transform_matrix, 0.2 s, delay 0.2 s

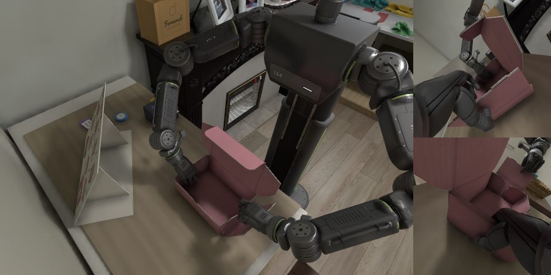R 484 -115 29, -22 -8 -97, -4 100 -7, 4, tips 13 32 104, 14 48 104, 3 48 104, -11 48 102, -23 48 92. L 499 157 119, 1 -36 -93, -1 93 -36, 25, tips 13 -13 91, 13 -66 91, 5 -37 62, -8 -34 56, -18 -33 50. Base. Camera 824 305 824, -48 -49 -73, -73 69 2
right matrix: -0.976 -0.044 -0.215 0.484 -0.028 0.997 -0.076 -0.115 0.218 -0.068 -0.974 0.029; gripper: 0.004; thumb: 0.013 0.032 0.104; index: 0.014 0.048 0.104; middle: 0.003 0.048 0.104; ring: -0.011 0.048 0.102; little: -0.023 0.048 0.092
left matrix: -1.000 -0.013 0.014 0.499 -0.017 0.934 -0.358 0.157 -0.008 -0.358 -0.934 0.119; gripper: 0.025; thumb: 0.013 -0.013 0.091; index: 0.013 -0.066 0.091; middle: 0.005 -0.037 0.062; ring: -0.008 -0.034 0.056; little: -0.018 -0.033 0.050
base: 0.000 0.000 0.000

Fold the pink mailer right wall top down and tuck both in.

right matrix: -0.972 -0.044 -0.233 0.484 -0.026 0.997 -0.079 -0.115 0.235 -0.070 -0.969 0.026; gripper: 0.000; thumb: 0.015 0.058 0.091; index: 0.017 0.032 0.098; middle: 0.004 0.043 0.101; ring: -0.010 0.045 0.101; little: -0.023 0.048 0.091
left matrix: -1.000 -0.011 0.012 0.498 -0.015 0.937 -0.350 0.117 -0.007 -0.350 -0.937 0.143; thumb: 0.013 -0.013 0.090; middle: 0.006 -0.037 0.062; little: -0.017 -0.033 0.050
base: 0.000 0.000 0.001
